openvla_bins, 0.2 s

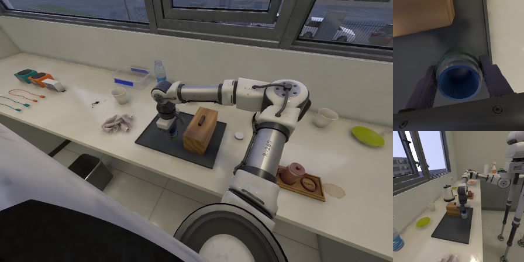R -115 13 658, 0 66 75, -34 71 -62, 56. Base. Camera 599, 0 -66 -75

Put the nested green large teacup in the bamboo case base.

137 107 100 128 128 128 107 128 128 128
